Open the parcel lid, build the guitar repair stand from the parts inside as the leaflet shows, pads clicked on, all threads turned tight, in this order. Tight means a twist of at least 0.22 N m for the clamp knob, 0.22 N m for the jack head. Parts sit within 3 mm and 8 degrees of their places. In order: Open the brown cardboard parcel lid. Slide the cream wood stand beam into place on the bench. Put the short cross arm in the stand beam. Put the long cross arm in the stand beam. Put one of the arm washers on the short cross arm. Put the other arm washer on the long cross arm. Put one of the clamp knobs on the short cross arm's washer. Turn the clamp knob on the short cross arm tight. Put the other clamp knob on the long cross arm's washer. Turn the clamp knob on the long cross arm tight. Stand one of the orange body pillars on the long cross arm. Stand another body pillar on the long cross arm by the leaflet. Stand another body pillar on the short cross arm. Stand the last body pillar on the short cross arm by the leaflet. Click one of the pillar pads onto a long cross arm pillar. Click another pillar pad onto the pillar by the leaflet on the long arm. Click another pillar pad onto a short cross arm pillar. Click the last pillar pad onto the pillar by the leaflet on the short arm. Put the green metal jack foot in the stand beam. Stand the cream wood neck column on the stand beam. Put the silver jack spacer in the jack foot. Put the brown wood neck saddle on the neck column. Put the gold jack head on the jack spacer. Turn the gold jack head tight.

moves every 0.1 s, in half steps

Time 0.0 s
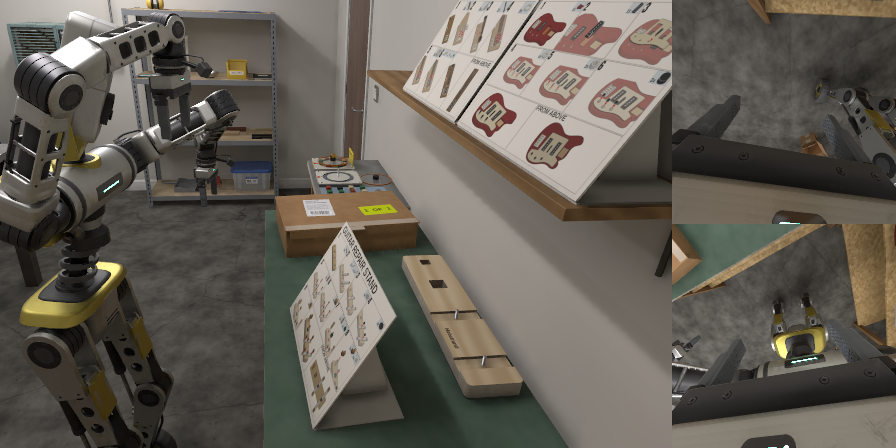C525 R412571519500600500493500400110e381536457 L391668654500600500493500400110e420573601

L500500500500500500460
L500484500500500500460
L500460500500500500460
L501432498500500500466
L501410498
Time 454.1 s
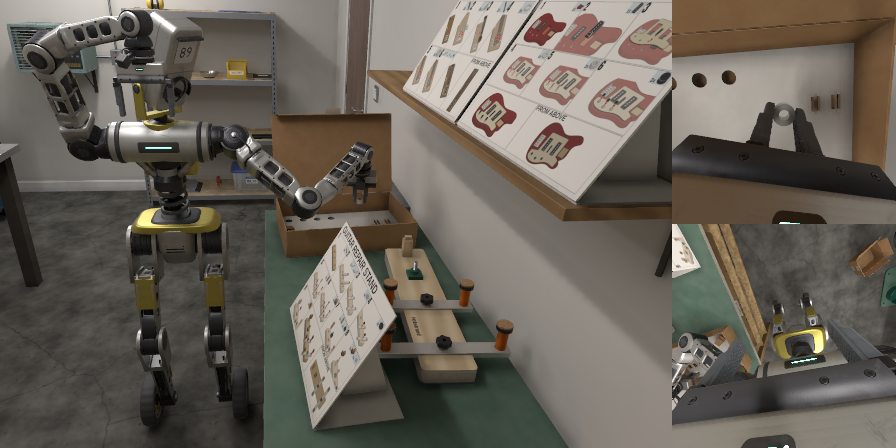C525 R382571557500600500401500487110e315536575 L530668660504595531599500487026e482644595

L528492418498538501500e481492453
L529492420500538500500
L529494420500538500500
L530494417500538500500
L530492417500538500500
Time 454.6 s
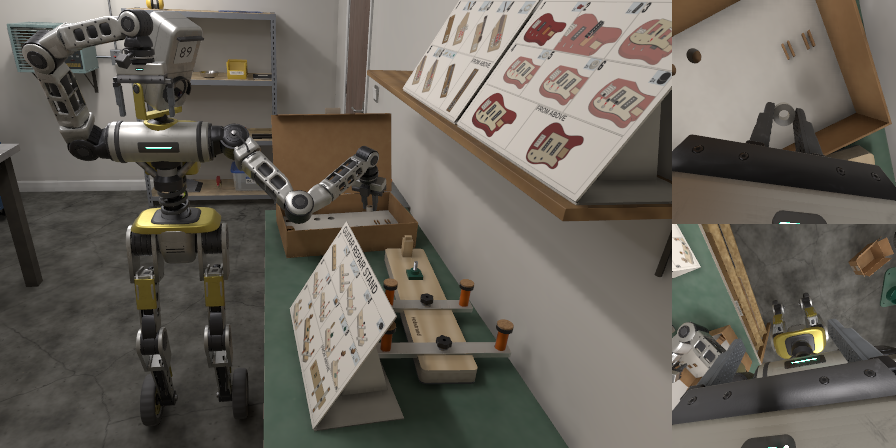C525 R382571557500600500401500487110e315536575 L538666638514595528588501453026e477644585

L528492418498538501500
L528492418498538501500
L528494418499538498500
L528492418499538498500
L528492418500538500500
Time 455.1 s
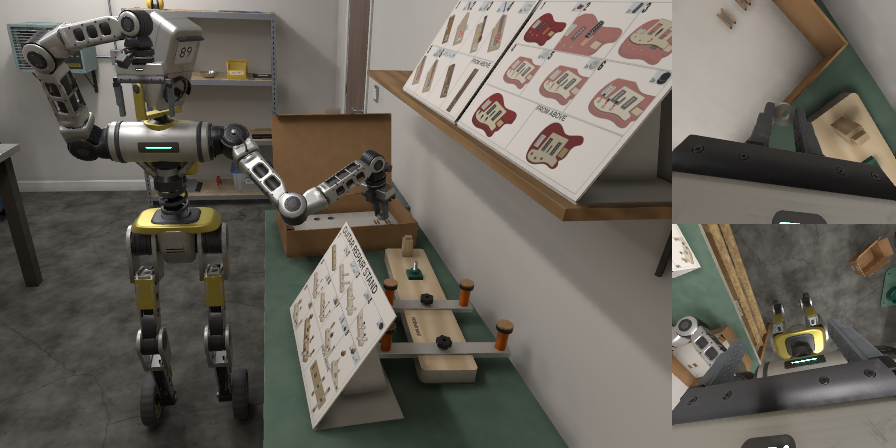C525 R382571557500600500401500487110e315536575 L546664616523595521566500425026e473642579

L528492418500538500500
L530492417499538498500
L528492418499536498500
L527492417500538500500
L527492417500538500500
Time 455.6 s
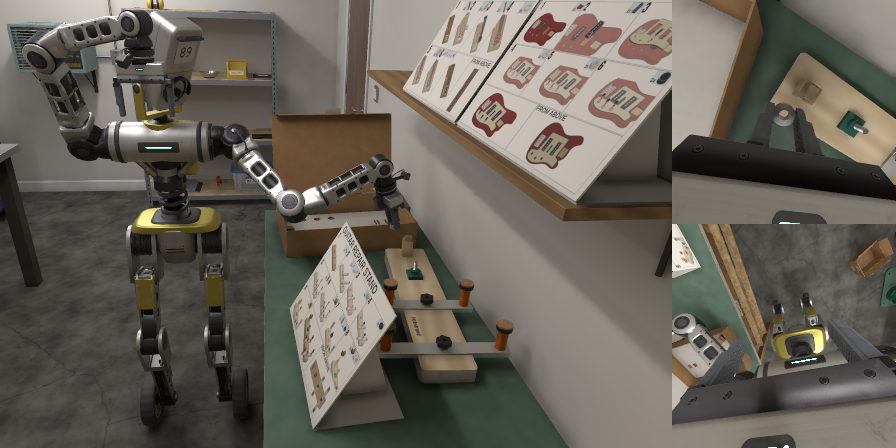C525 R382571557500600500401500487110e315536575 L554662593529595512535501406026e473638575

L528492418498538501500
L526492419497538499500
L525492418499538498500
L526492415500538500500
L526494419500538500500
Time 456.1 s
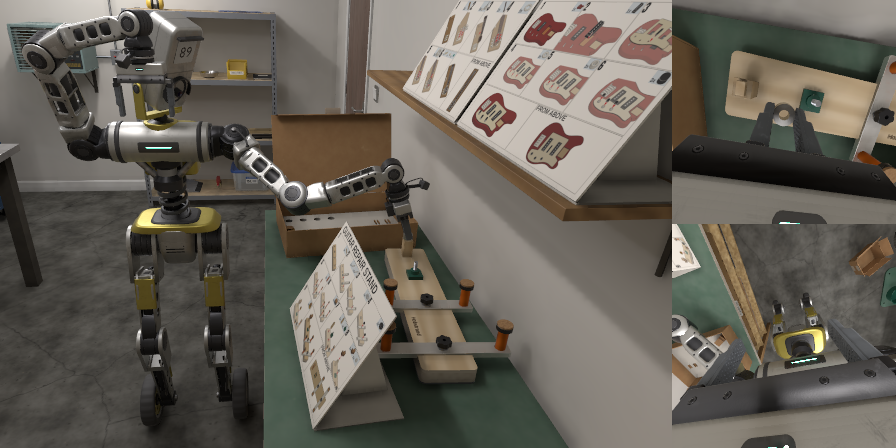C525 R382571557500600500401500487110e315536575 L562660571531595501500501400026e477631574

L524508427499534498500
L519524439497530499500
L511540462497518499500
L505546484
L503532496500500500500
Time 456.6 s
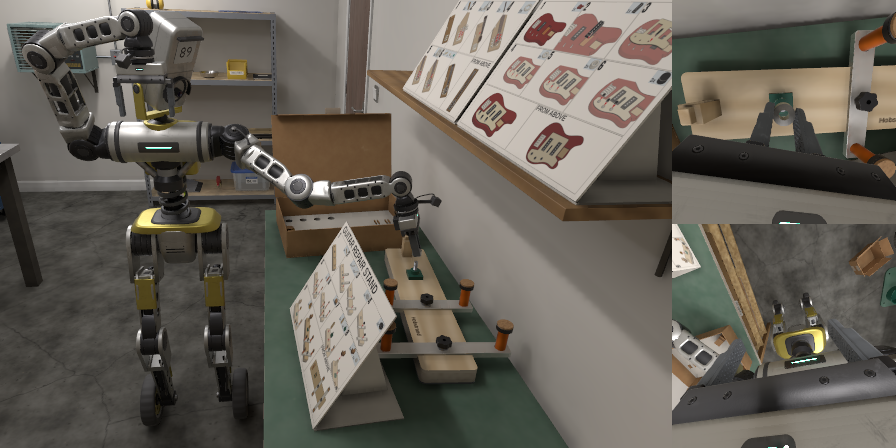C525 R382571557500600500401500487110e315536575 L566667557530595493479500402026e480627576

L500512500
hold
hold
hold
L503504501
L503508501
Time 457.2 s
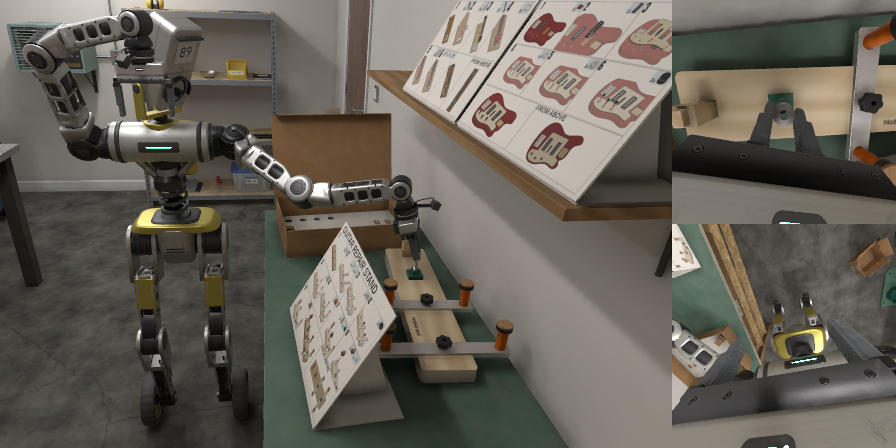C525 R382571557500600500401500487110e315536575 L567669557530595494479500402026e480628577

L503512501
L500512500
L500508500
L500506500
hold
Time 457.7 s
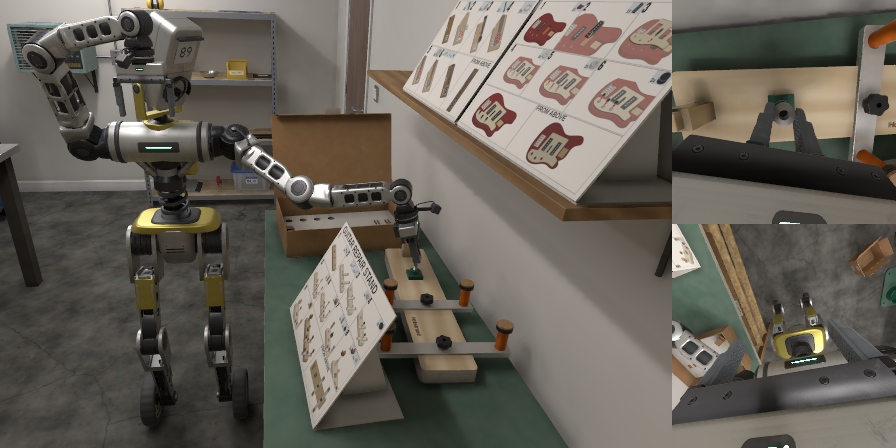C525 R382571557500600500401500487110e315536575 L567671558530595494479500402026e481629577

hold
L500502500
hold
L499502498
L499502498
L502502499
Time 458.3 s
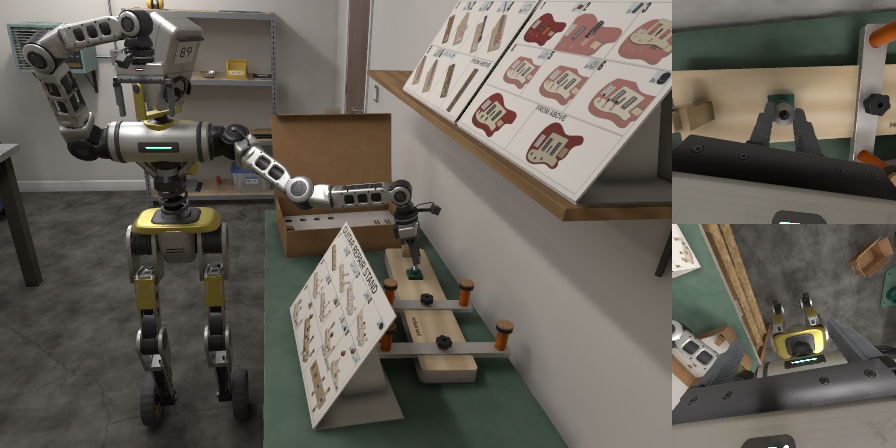C525 R382571557500600500401500487110e315536575 L567672557530595494479500402026e480629577

hold
L501504502
L498508501
L500512500
L500512500
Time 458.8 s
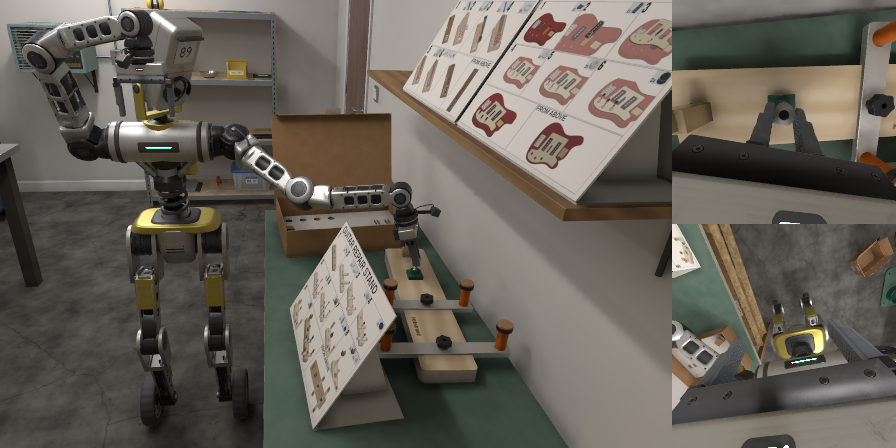C525 R382571557500600500401500487110e315536575 L567674558530595494479500402026e480629578

L500512500
L500512500
L500510500
L500510500
L500512500
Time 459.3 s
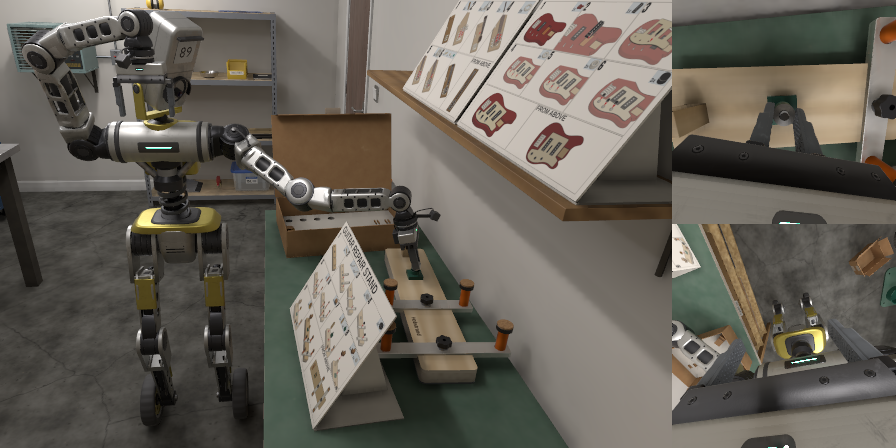C525 R382571557500600500401500487110e315536575 L567677558530595494479500402026e480630578

L500512500
L500508500
L500504500
L500504500
hold
hold
L500500500
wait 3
L500500500500500500510
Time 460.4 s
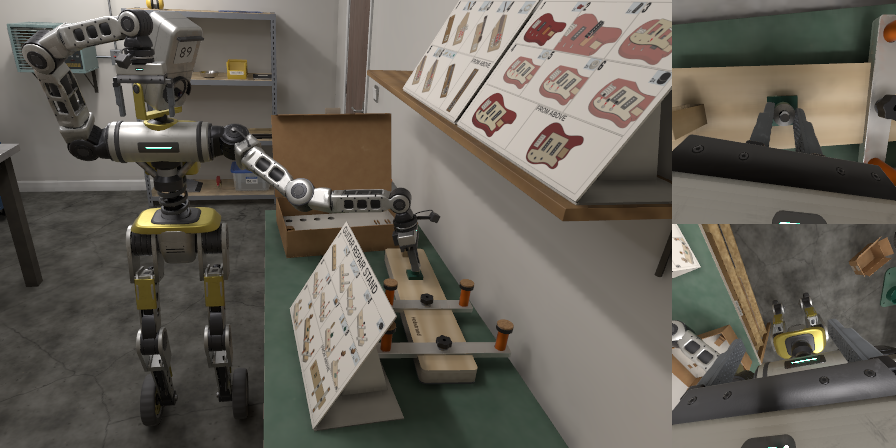C525 R382571557500600500401500487110e315536575 L567678558530595494479500402026e480631579

hold
hold
hold
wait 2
L497478504
L491456512500498500510
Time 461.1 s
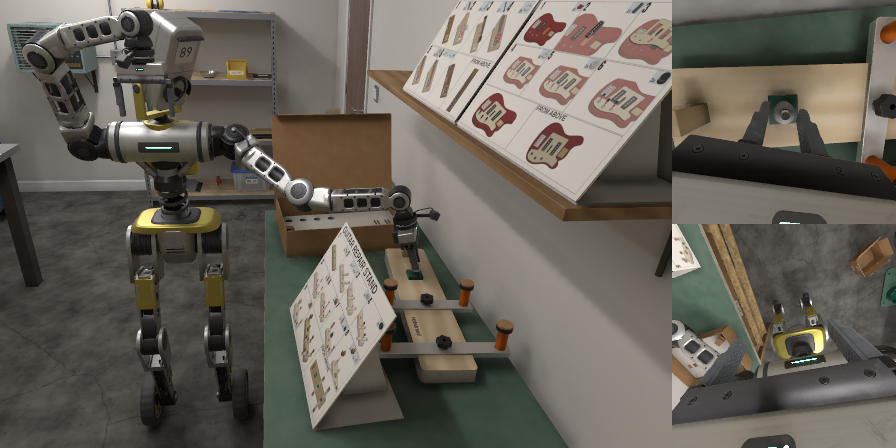C525 R382571557500600500401500487110e315536575 L566675558530595494479500402039e480631578

L471454539501492502500
L452466565500486504500
L441480580499484507500
L437490585499482507500
L434494587502482508500
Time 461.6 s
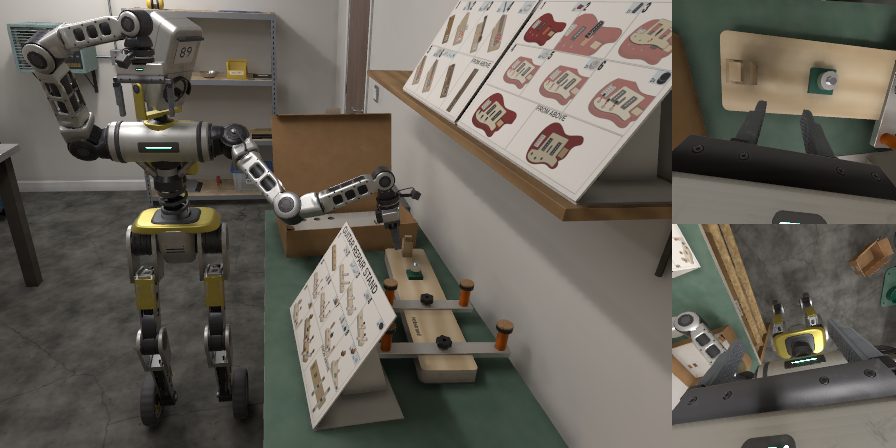C525 R382571557500600500401500487110e315536575 L552668577527596497493499400046e471640575

L435494588502482508500e471530498
L436492588502482508500e472508483
L436492588500482509500e475488468
L435492586500482509500e482472462
L435494586502482508500e490464465
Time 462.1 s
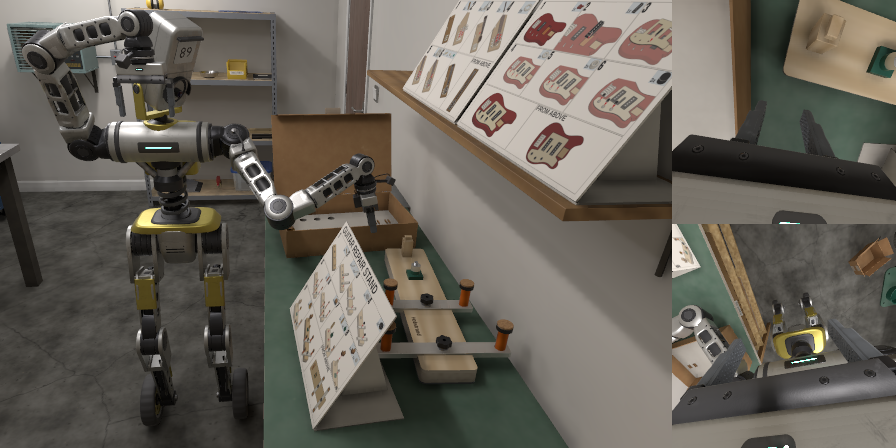C525 R382571557500600500401500487110e315536575 L534665599521598501509499400046e465641569

L437494585502482508500e496454468
L440494581502484508500e506448474
L450494566501486506500e510452481
L462496548500490504500e510464490
L480498527e507480496
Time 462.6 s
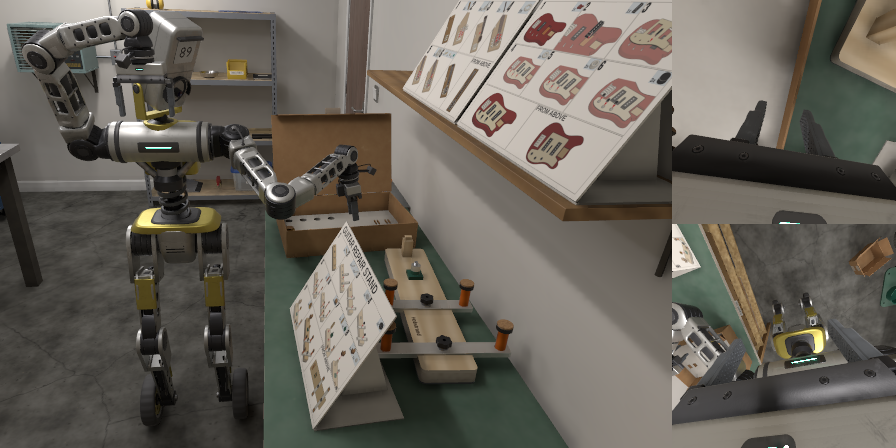C525 R382571557500600500401500487110e315536575 L521664616517599503521499402046e465630563

L494500510501498502500e504492498
hold
L502500499
hold
hold
Le500488496
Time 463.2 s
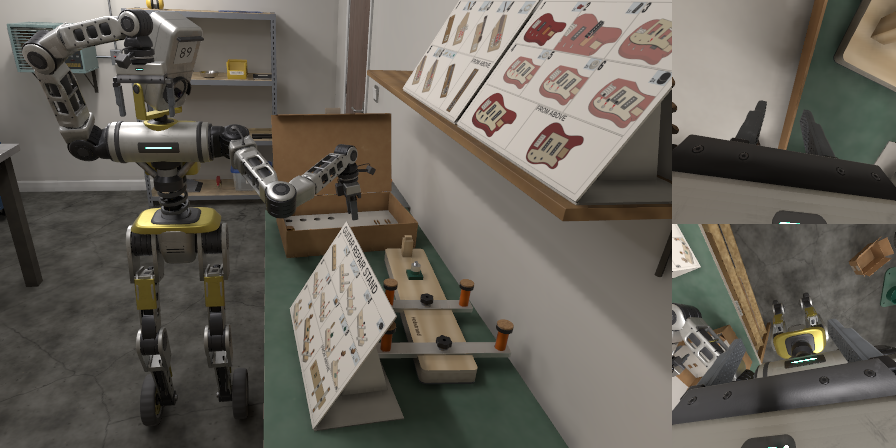C525 R382571557500600500401500487110e315536575 L521664617516599503522500402046e466629563

Le501460486
Le501444481
Le503440485
Le501440486
Le504434491
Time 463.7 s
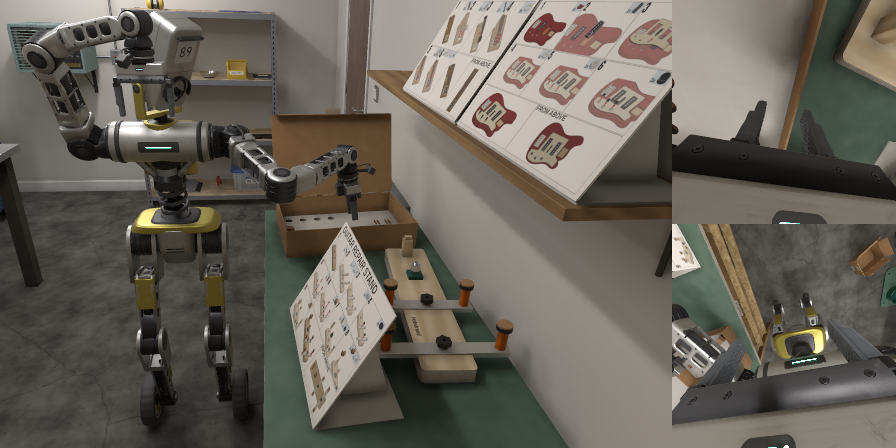C525 R382571557500600500401500487110e315536575 L521664617516599503521500402046e467615559

Le504438495
Le504460500
hold
hold
hold
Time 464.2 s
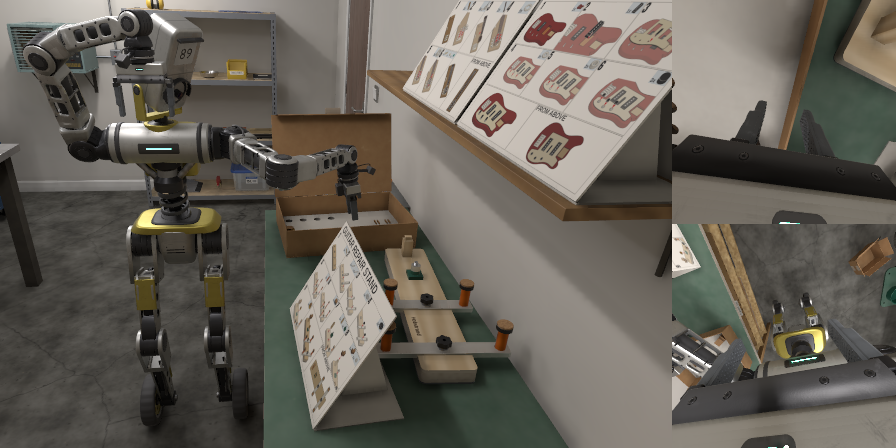C525 R382571557500600500401500487110e315537575 L521664617516599503521500402046e467606559

hold
B502500500
B510500500
B523500500
B537500500
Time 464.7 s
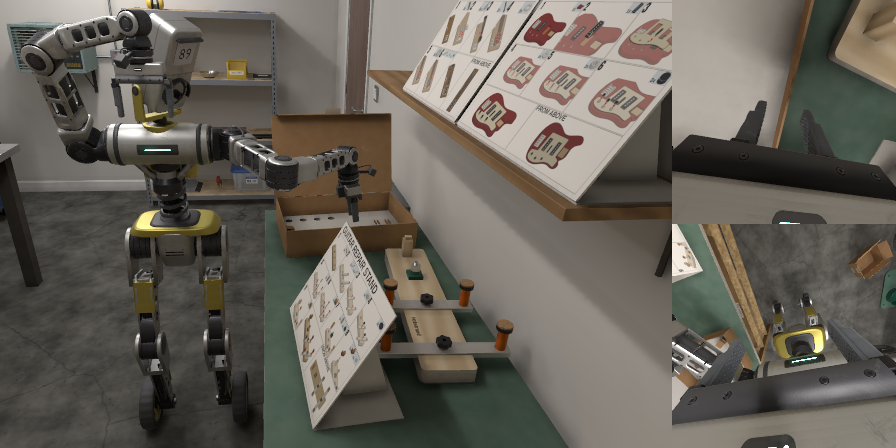C525 R382571551500600500401500487110e316537570 L522664611516599503522499402046e468606554

B548500500
B556500500
B561500500
B562500499
B561500499
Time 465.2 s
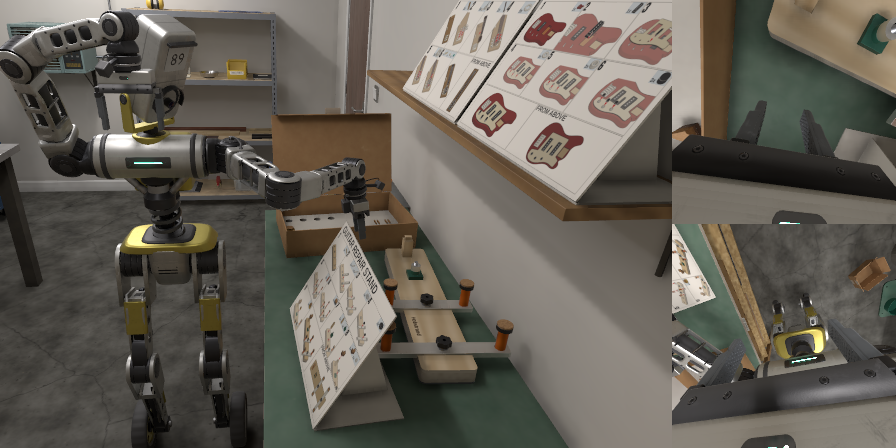C525 R386571519500600500401500488110e319537540 L526664579516599503521500402046e472606524

B556500500
B548500500
B537500500
B524500500
B511500500
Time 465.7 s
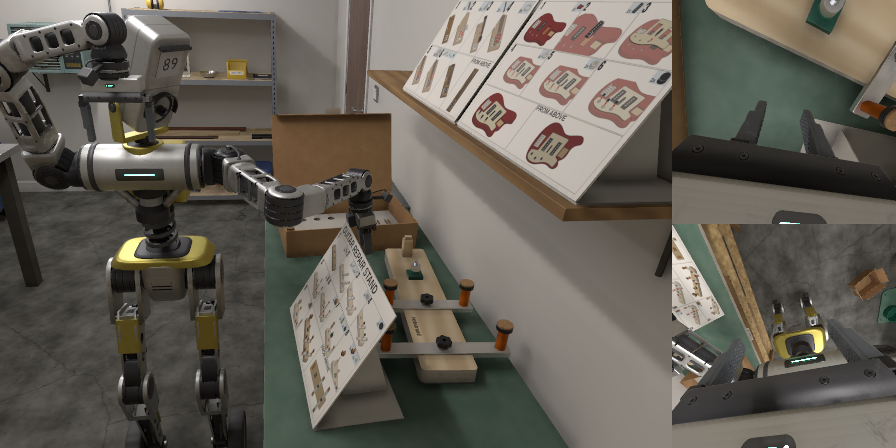C525 R389571497500600500401500488110e322537517 L528664558516599504521500402046e474607500

hold
hold
hold
hold
hold
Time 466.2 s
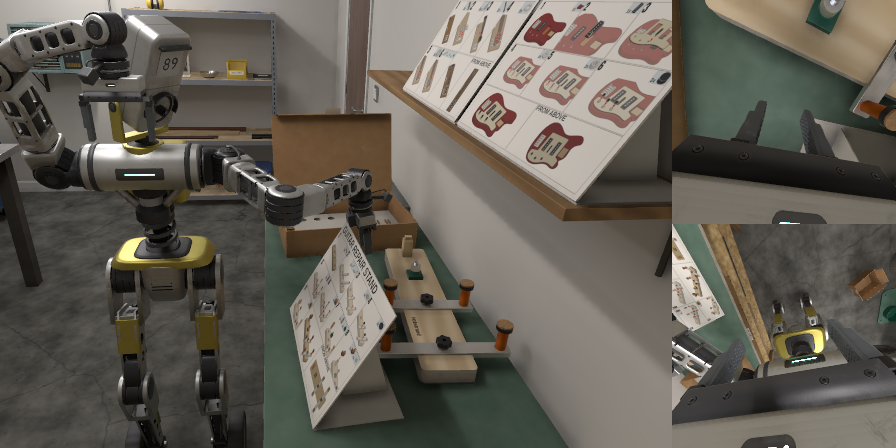C525 R389571498500600500401500488110e322537517 L528664558516599503521500402046e475606500

hold
L485498522498496501500
L465496544499490503500
L452494566498486505500
L442494578497484506500
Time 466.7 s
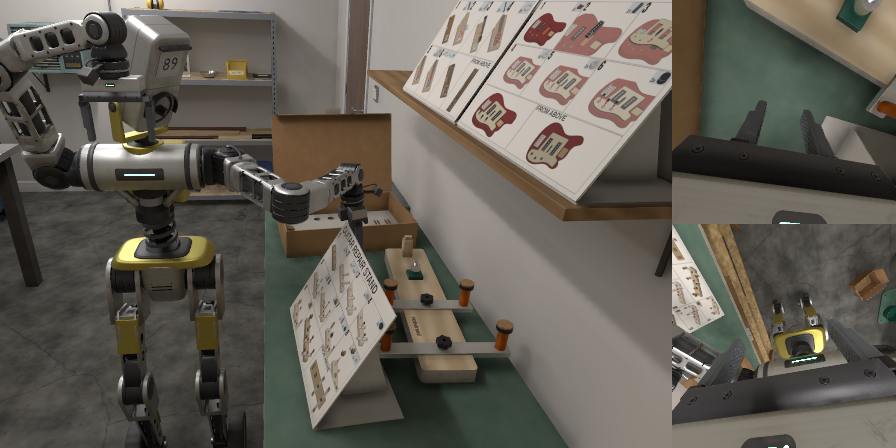C525 R389571498500600500401500488110e322537516 L520663569513599503529499404046e478606502

L435494586497484506500
L433494585497484506500
L434494584499482507500
L435494586499482507500
L435492586498482508500
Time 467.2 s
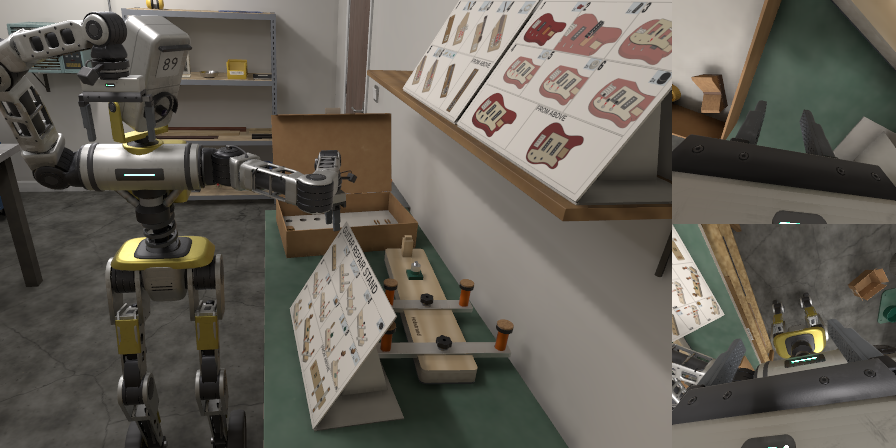C525 R389571498500600500401500488110e322537516 L502661592507600502544499410046e491605516

L435492586497482506500
L435494586498482505500
L434496584498482505500
L441510579498484508500
L449526569499486507500
